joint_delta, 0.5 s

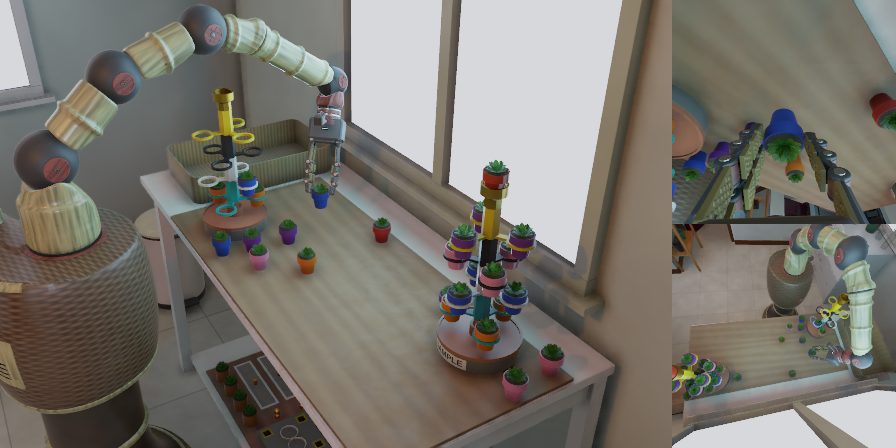R joints 15 50 13 61 -18 80 -31, 638 -249 130, -46 -20 -86, 40 -91 0, 46. Torso joints 236. Base. Camera -667 -1322 992, 68 53 -50, 61 -79 -2

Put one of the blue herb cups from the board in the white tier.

R443476479495517594546497 B500500500
